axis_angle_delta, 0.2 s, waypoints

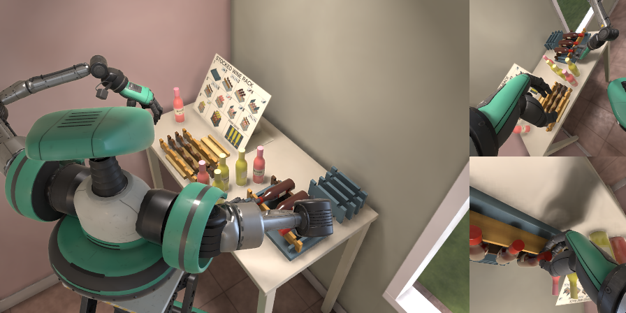R 383 -240 84, 84 -54 6, 22 23 -95, 12, tips 19 37 124, 25 67 125, 3 61 123, -10 41 66, -21 39 60. L 394 152 331, 1 1 -100, -41 91 0, 41, tips 15 -19 124, 24 -75 125, 6 -75 125, -10 -40 66, -22 -39 59. Base. Camera -398 -434 1093, 67 23 -70, 33 -94 1

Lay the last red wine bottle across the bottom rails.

right position: -0.1 0.0 -0.6; rotation: -0.80 -0.56 0.23 0.2; gripper: 0.0; thumb: 0.1 2.8 -1.3; index: -0.3 -1.6 -0.5; middle: 0.2 -1.0 -0.5; ring: 0.0 0.0 0.0; little: 0.0 0.0 0.0
left position: 0.0 0.0 0.0; gripper: 4.1; thumb: 0.0 0.0 0.0; index: 0.0 -0.1 0.0; middle: 0.0 0.0 0.0; ring: 0.0 0.0 0.0; little: 0.0 0.0 0.0
base: 0.0 0.0 0.0
